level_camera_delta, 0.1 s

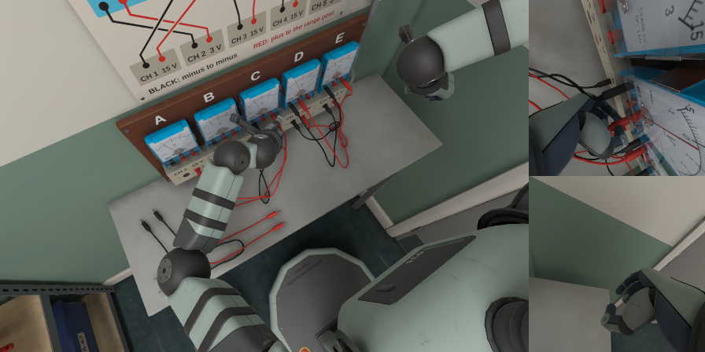R 358 520 421, 0 94 34, 100 1 -1, 11, tips 14 23 90, 14 57 91, 5 36 62, -8 34 55. L 32 624 412, 41 15 90, 16 -98 10, 1, tips 11 -29 90, 15 -47 92, 5 -38 53, -9 -36 47. Base. Camera 762, -1 93 38, 100 1 0

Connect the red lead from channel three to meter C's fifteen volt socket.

R501500500500500500499t499500500i500499500m500500500r500500500 L492495510501500500499t506483491i504517488m500500501r500501501 B500500500
